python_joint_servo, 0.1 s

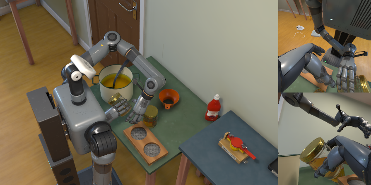R joints -10 11 -75 97 -111 -69 138, 317 137 153, 84 45 -32, 51 -43 75, 87, tips 17 -8 123, 28 97 126, 6 94 126, -17 99 121. L joints 98 42 -92 100 -47 83 131, 319 -3 260, -19 51 -84, 61 73 30, 96, tips 17 13 122, 29 -107 123, 6 -107 125, -18 -107 121. Torso joints 607. Base. Camera -177 -966 1644, 32 57 -75, 88 -48 1
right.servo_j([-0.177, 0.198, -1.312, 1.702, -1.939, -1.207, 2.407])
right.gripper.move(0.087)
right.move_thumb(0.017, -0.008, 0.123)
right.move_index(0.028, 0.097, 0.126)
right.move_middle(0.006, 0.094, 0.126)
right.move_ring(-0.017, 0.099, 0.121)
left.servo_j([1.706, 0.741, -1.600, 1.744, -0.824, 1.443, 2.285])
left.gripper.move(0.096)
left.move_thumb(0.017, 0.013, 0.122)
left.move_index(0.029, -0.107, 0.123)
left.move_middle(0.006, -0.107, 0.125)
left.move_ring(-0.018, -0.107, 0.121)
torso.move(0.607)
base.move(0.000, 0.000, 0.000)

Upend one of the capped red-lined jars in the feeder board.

right.servo_j([-0.149, 0.231, -1.311, 1.712, -2.011, -1.222, 2.315])
right.gripper.move(0.072)
right.move_thumb(0.023, 0.033, 0.125)
right.move_index(0.027, 0.077, 0.128)
right.move_middle(0.004, 0.089, 0.126)
right.move_ring(-0.018, 0.099, 0.122)
left.servo_j([1.705, 0.742, -1.600, 1.746, -0.825, 1.441, 2.284])
left.gripper.move(0.095)
left.move_thumb(0.017, 0.012, 0.122)
left.move_index(0.029, -0.106, 0.123)
left.move_ring(-0.018, -0.106, 0.121)
